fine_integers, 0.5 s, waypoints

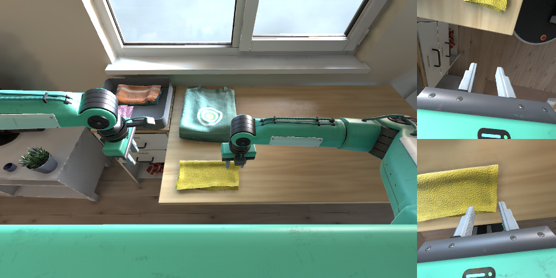R 440 -100 853, 0 -1 -100, 6 -100 1, 45. L 413 243 969, 1 0 -100, -100 -1 -1, 36. Base. Head 0 54. Camera 128 1 1460, 58 0 -81, 0 -100 0
44006,-10030,85342,31314,888,-52,4472,41256,24303,96875,-22226,22106,-73,3599,0,0,0,-4,9480

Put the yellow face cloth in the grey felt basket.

44278,-10022,85382,31317,226,-88,4472,41613,24796,97370,-22231,22090,-57,3600,-16,2,3,-9,9480
